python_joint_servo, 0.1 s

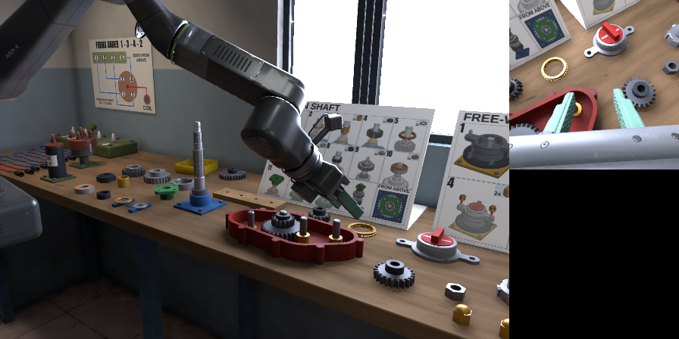R joints 55 64 53 49 32 112, 543 -612 114, 67 -27 -69, -37 -93 0, 49. Torso joints 459. Base. Camera -81 -975 372, 70 67 -26, 69 -72 0
arm.servo_j([0.960, 1.121, 0.919, 0.851, 0.552, 1.948])
arm.gripper.move(0.049)
torso.move(0.459)
base.move(0.000, 0.000, 0.000)

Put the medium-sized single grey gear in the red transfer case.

arm.servo_j([0.982, 1.212, 0.767, 0.762, 0.558, 2.077])
arm.gripper.move(0.055)
